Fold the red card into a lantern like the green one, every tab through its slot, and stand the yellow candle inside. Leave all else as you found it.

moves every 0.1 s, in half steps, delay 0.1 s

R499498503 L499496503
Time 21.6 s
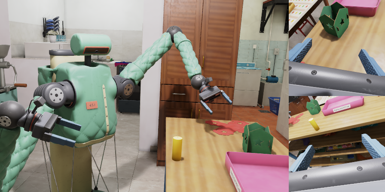C511 R449579461594533511508510401110e346668493 L604583590544550426412542476110e550486732

R499494503 L499492503
R498482501e502484499 L499482503e508488492
R498466501e503470501 L498468501e510472493
R498454501e502456499 L498454501e509458491
R499446503e501452493 L499446503e502452490
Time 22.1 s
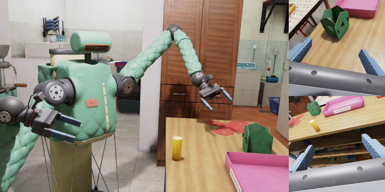C511 R449574461594533511508510401110e346664493 L604578590544550426412542476110e549482733

R499446503e501450493 L499446503e500452491
R498450501e502454495 L498450501e504454489
R498456501e502458499 L498456501e507458490
R498456501e502458499 L501456502e509460491
R499456503e503460501 L499458503e509462491
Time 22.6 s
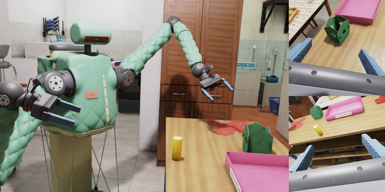C511 R449561461594533511508510401110e346652492 L604565590544550426412542476110e548469732

R499456503e503460501 L499458503e509462491
R499456503e502458499 L499456503e508460492
R498458501e501460502 L499456503e509462491
R498466501e501466508 L496466502e516468493
R499480503e501480508 L498480501e518482492
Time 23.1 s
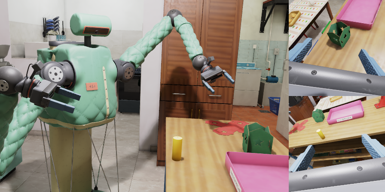C511 R449550461594533511508510401110e346641492 L604554590545550426412542476110e548458732

hold
hold
R498496501
hold
R496496502500500500460 L497496503
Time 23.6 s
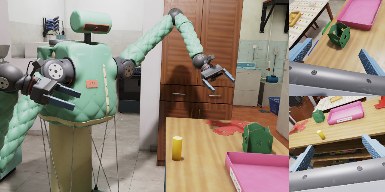C511 R449549461594533511508510401110e346638493 L605553590544550426412541476110e550456732

R503498507497500499460 L498500505
R515500515495498498460 L500504511499498503500
R534504533492496497460 L502512519500494504500
R555508550487494495460 L504520529500492504500
R569512561482492495472e542520506 L503526536499490507500
